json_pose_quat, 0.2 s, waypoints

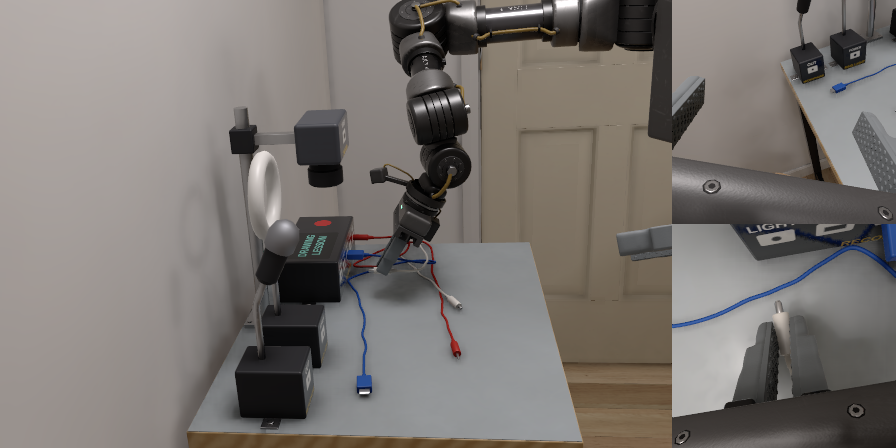R 542 -329 61, 46 -23 -86, -45 -89 0, 11. L 523 220 281, 71 -66 -25, -69 -59 -42, 110. Camera 1039 743 578, -34 -88 -35, -92 38 -7
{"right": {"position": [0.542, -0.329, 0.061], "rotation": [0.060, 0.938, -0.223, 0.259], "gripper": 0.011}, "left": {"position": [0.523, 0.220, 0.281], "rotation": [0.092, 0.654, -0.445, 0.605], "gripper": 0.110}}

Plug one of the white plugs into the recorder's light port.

{"right": {"position": [0.566, -0.346, 0.054], "rotation": [0.071, 0.929, -0.253, 0.259], "gripper": 0.000}, "left": {"position": [0.523, 0.219, 0.282]}}
